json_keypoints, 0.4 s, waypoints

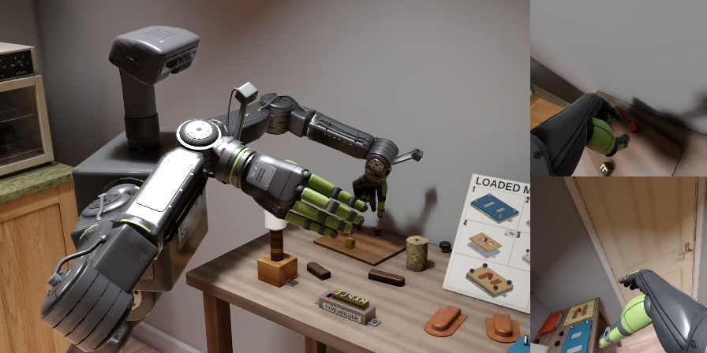R 417 -284 442, 77 35 -53, 49 -86 15, 96, tips 15 -12 123, 21 106 124, 4 106 125, -13 107 122, -28 104 102. L 450 556 91, 8 5 -100, 42 -91 -1, 15, tips 15 -26 124, 15 -69 126, 6 -44 74, -10 -40 66, -21 -39 59. Base. Camera 493 -1221 810, -18 93 -33, 98 18 -4
{"right": {"points": [324.4, -325.8, 504.9, 389.1, -234.0, 433.1, 445.7, -333.7, 450.3], "thumb": [14.9, -12.1, 123.1], "index": [21.1, 105.7, 124.2], "middle": [3.9, 106.3, 125.3], "ring": [-12.5, 106.7, 121.6], "little": [-28.2, 104.4, 102.2]}, "left": {"points": [440.9, 550.0, 210.8, 457.7, 539.5, 91.1, 442.9, 571.8, 91.5], "thumb": [15.0, -25.6, 124.2], "index": [15.1, -68.7, 125.8], "middle": [6.3, -43.5, 74.0], "ring": [-9.9, -40.2, 65.7], "little": [-21.3, -38.9, 59.4]}, "base": [0.0, 0.0, 0.000]}

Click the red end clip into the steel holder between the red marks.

{"right": {"points": [324.4, -326.2, 504.8, 389.1, -234.3, 433.1, 445.7, -334.1, 450.1], "thumb": [14.9, -12.0, 123.1]}, "left": {"points": [442.3, 565.1, 162.7, 459.4, 554.2, 43.1, 444.5, 586.9, 43.4], "thumb": [15.1, -25.2, 124.2], "index": [15.0, -68.3, 125.7], "middle": [6.2, -43.7, 74.3], "ring": [-9.9, -40.2, 65.9], "little": [-20.9, -39.0, 58.5]}}
